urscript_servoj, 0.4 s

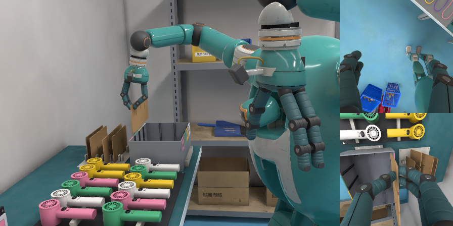R joints 103 108 -87 116 97 -82 60, 396 -447 237, 16 -11 -98, 85 -48 19, 0, tips 0 -7 144, 12 7 146, -12 7 146. L joints 91 99 -54 115 -66 103 -47, 359 357 316, 0 0 -100, 0 -100 0, 126, tips 0 75 145, 12 -74 147, -12 -74 147. Torso joints 470. Base. Camera 687 801 497, -32 -92 -23, -94 34 -5
servoj([1.8014, 1.8870, -1.5121, 2.0303, 1.6950, -1.4256, 1.0410]) # right
rq_move(255) # right
set_thumb([0.000, -0.007, 0.144]) # right
set_index([0.012, 0.007, 0.146]) # right
set_middle([-0.012, 0.007, 0.146]) # right
servoj([1.5938, 1.7310, -0.9455, 2.0098, -1.1498, 1.7983, -0.8243]) # left
rq_move(0) # left
set_thumb([0.000, 0.075, 0.145]) # left
set_index([0.012, -0.074, 0.147]) # left
set_middle([-0.012, -0.074, 0.147]) # left
set_torso([0.470])
set_base([0.000, 0.000, 0.0000])

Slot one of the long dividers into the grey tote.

servoj([1.7810, 1.9694, -1.4978, 2.2049, 1.6990, -1.4030, 1.1324]) # right
set_thumb([0.000, 0.020, 0.126]) # right
set_index([0.012, -0.017, 0.133]) # right
set_middle([-0.012, -0.016, 0.133]) # right
servoj([1.5942, 1.7301, -0.9455, 2.0096, -1.1506, 1.7988, -0.8237]) # left
set_base([0.000, 0.000, -0.0003])
